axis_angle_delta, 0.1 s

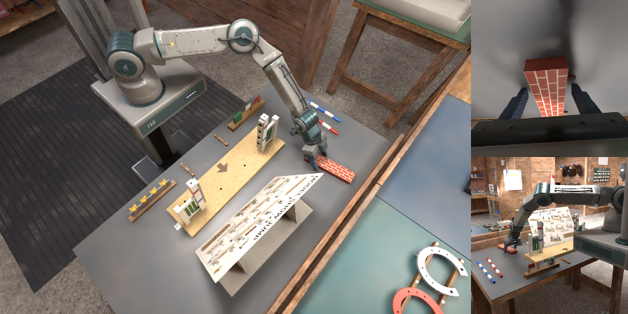R 710 335 778, 49 7 -87, -15 99 -1, 74. Base. Camera 813 -242 1686, -36 34 -87, 73 69 -3

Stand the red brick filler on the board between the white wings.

position: 0.0 0.0 0.0
base: 0.0 0.0 0.0
